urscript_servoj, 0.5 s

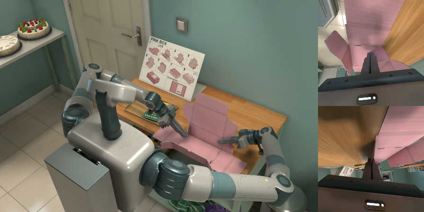R joints 58 43 -70 78 126 -66 -67, 630 -136 50, -13 84 -53, -97 0 23, 3. L joints 82 43 -105 118 65 -39 12, 564 54 50, 23 -56 -79, 95 32 5, 2. Torso joints 710. Base. Camera -467 -660 1301, 59 49 -64, 61 -79 -5
servoj([1.0187, 0.7442, -1.2137, 1.3665, 2.1992, -1.1517, -1.1657]) # right
rq_move(250) # right
servoj([1.4326, 0.7511, -1.8279, 2.0612, 1.1258, -0.6724, 0.2032]) # left
rq_move(251) # left
set_torso([0.710])
set_base([0.000, 0.000, 0.0000])

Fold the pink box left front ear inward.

servoj([1.0163, 0.7446, -1.2146, 1.3675, 2.1946, -1.1474, -1.1695]) # right
rq_move(255) # right
servoj([1.3986, 1.0235, -1.8248, 2.0360, 1.8342, -0.6573, -0.8155]) # left
rq_move(198) # left
set_base([0.000, 0.000, -0.0003])
